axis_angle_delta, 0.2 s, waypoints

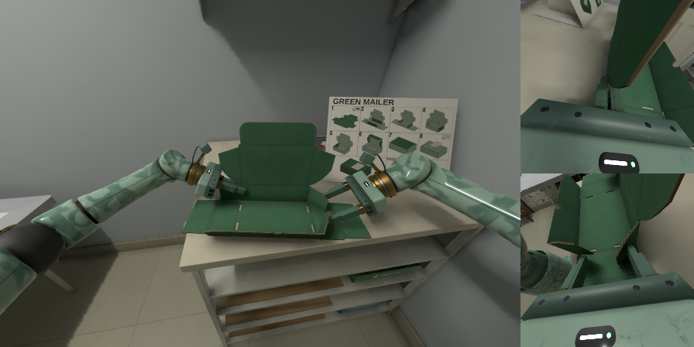R 600 -142 871, -8 82 -56, 100 10 1, 70. L 641 109 879, 8 -92 -38, -100 -8 -2, 2. Base. Head 6 34. Camera 238 9 1212, 83 9 -56, 11 -99 0

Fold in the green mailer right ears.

right position: -0.5 3.5 -1.0; rotation: 0.99 0.11 0.08 6.5; gripper: 7.0
left position: 0.1 0.0 -0.4; rotation: 0.09 0.17 0.98 0.4; gripper: 0.0
base: 0.0 0.0 0.0
